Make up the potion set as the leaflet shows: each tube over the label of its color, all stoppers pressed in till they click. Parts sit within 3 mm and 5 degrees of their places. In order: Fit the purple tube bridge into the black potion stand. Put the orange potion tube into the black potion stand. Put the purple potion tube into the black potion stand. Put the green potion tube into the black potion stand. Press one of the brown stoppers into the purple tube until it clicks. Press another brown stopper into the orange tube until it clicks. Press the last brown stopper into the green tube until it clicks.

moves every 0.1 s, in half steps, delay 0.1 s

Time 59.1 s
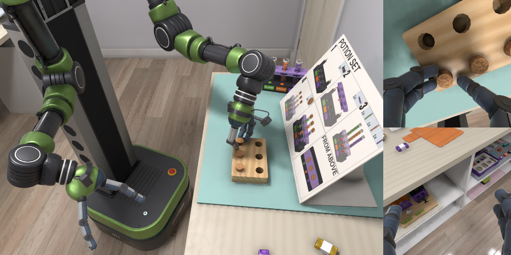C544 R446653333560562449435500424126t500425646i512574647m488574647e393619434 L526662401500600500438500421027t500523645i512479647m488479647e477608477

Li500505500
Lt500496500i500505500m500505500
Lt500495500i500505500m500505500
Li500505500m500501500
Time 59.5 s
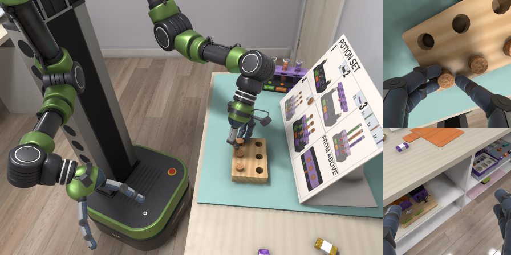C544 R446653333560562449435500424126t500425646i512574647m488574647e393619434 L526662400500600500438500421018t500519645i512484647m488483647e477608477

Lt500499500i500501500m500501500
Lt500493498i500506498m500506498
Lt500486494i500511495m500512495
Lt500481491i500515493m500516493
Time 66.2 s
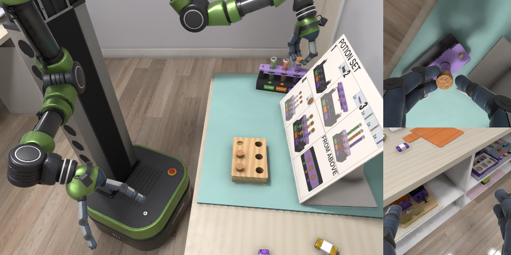C544 R446653333560562449435500424126t500425646i512574647m488574647e393619434 L587641475501600500544499410023t500520644i512481646m488480646e495606504

L491478495500502500500t500504502m500497501
L479462489500508500500i500496501m500497501
L449466467500520500500t500503501
L420482445500532500500
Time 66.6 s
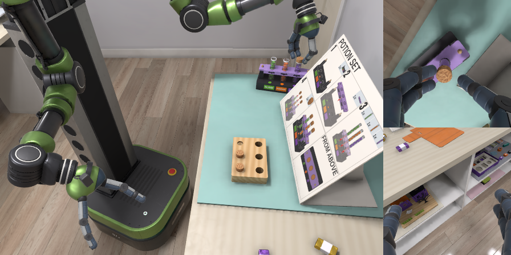C544 R446653333560562449435500424126t500425646i512574647m488574647e393619434 L585637474501600500542499409030t500524645i512477646m488476647e495606504

L400502424500540500500
L394514414500544500500
L396522404501548503500
L402524398501548503500
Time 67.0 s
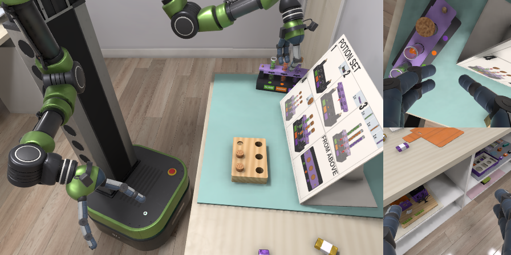C544 R446653333560562449435500424126t500425646i512574647m488574647e393619434 L570637462502600500521499402032t500525646i512476647m488476647e488610501

L410526391499548502500
L414526386499548502500
L420524380500548500500
L423524379500548500500
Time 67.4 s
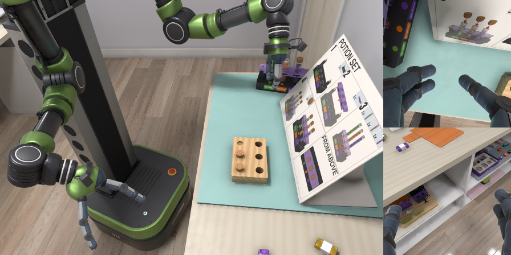C544 R446653333560562449435500424126t500425646i512574647m488574647e393619434 L556642444501600500494500400032t500525646i512476647m488476647e482612496

L425524378500548500500
L426524377499548502500
L426524377499546502500
L425526378499546502500
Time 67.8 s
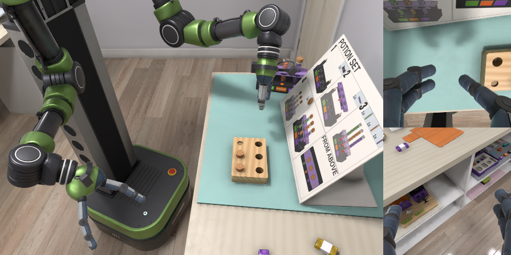C544 R446653333560562449435500424126t500425646i512574647m488574647e393619434 L544646424501600500468501405032t500525646i512476647m488476647e480611489

L427524379499546502500
L428524382497546501500
L434522387498544499500
L438520398498540499500
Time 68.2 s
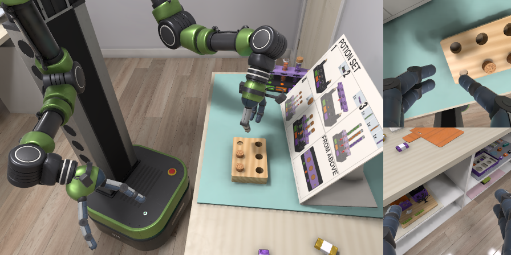C544 R446653333560562449435500424126t500425646i512574647m488574647e393619434 L533650404500600500445500417032t500525646i512476647m488476647e480607479

L446516412500534500500
L455512430499528502500
L470508453499518502500
hold
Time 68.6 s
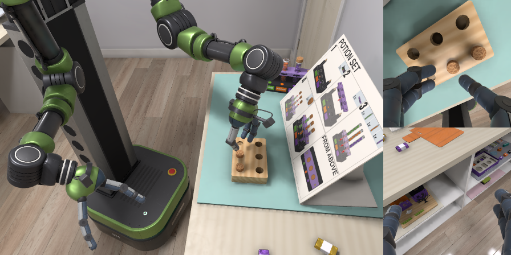C544 R446653333560562449435500424126t500425646i512574647m488574647e393619434 L525653390500600501430501429032t500525646i512476647m488476647e481602469

L492500494498504499500
hold
hold
hold
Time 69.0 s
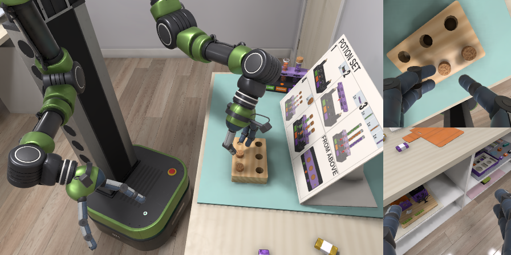C544 R446653333560562449435500424126t500425646i512574647m488574647e393619434 L524653388500600500428500431032t500525646i512476647m488476647e481601467

L499518502
L499536502t500499500i500501500
L499548502t500496499i500503499m500503499
L499546502t500498500i500502500m500502500
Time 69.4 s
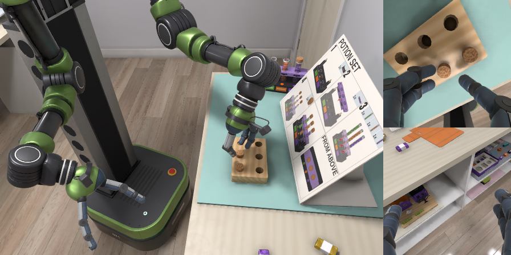C544 R446653333560562449435500424126t500425646i512574647m488574647e393619434 L524657388500600500428500431032t500525646i512476647m488476647e481601467

L499532502t500496499i500504499m500504499
Lt500501500i500500501m500501500
L499506502t500501500
Lt500497501i500503501m500503501
